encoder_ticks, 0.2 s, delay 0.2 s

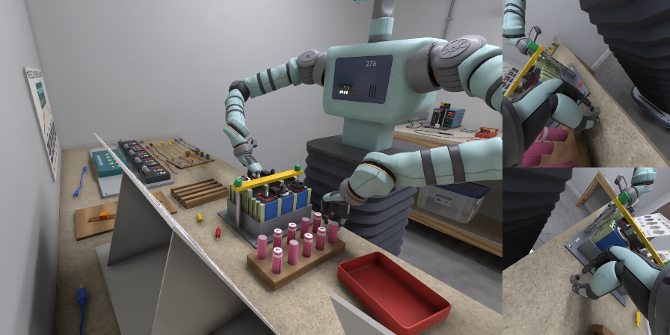R joints 50 58 -76 105 104 -45 -34, 366 -139 26, 0 -1 -100, 0 100 -1, 13, tips 13 21 104, 13 58 105, 5 36 60. L joints 45 61 -76 115 92 -43 -27, 316 141 18, 0 0 -100, 0 100 0, 12, tips 13 -22 104, 14 -57 105, 5 -37 57. Torso joints 352. Base. Camera 822 482 378, -54 -77 -34, -82 57 2
2620,2708,1179,3246,3230,1531,1660,13,13,21,104,13,58,105,5,36,60,2556,2747,1180,3351,3100,1563,1746,12,13,-22,104,14,-57,105,5,-37,57,352,0,0,2048

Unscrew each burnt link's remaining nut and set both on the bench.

2706,2782,1205,3353,3289,1471,1759,14,13,20,104,13,58,105,5,36,62,2594,2788,1194,3413,3125,1535,1796,14,13,-20,104,13,-58,105,5,-37,61,352,0,0,2048
